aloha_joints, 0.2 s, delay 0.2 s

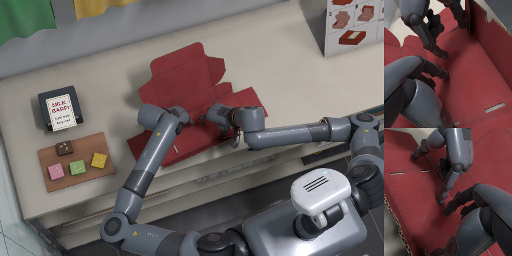R joints 35 43 -61 121 25 -68 48, 490 -7 35, -1 0 -100, 86 52 0, 37, tips 17 11 124, 27 84 125, 6 44 75, -13 40 67. L joints 40 51 -48 105 79 -64 -32, 536 110 18, 0 9 -100, -18 98 9, 72, tips 17 13 122, 29 -108 123, 6 -44 75, -13 -40 67. Torso joints 670. Base. Camera -21 435 1779, 29 -20 -94, -42 -91 6
[0.693, 0.892, -0.839, 1.824, 1.379, -1.115, -0.555, 0.75, 0.017, 0.013, 0.122, 0.029, -0.108, 0.123, 0.006, -0.044, 0.075, -0.013, -0.040, 0.067, 0.617, 0.754, -1.062, 2.118, 0.439, -1.190, 0.842, 0.38, 0.017, 0.011, 0.124, 0.027, 0.084, 0.125, 0.006, 0.044, 0.075, -0.013, 0.040, 0.067, 0.670, 0.000, 0.000, 0.000]

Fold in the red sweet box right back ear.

[0.715, 0.862, -0.898, 1.788, 1.319, -1.146, -0.524, 0.72, 0.017, 0.013, 0.122, 0.029, -0.105, 0.123, 0.006, -0.044, 0.075, -0.013, -0.040, 0.067, 0.615, 0.937, -0.942, 2.155, 0.622, -1.106, 0.736, 0.40, 0.017, 0.008, 0.123, 0.027, 0.084, 0.125, 0.006, 0.044, 0.075, -0.013, 0.040, 0.067, 0.668, 0.000, 0.000, 0.000]
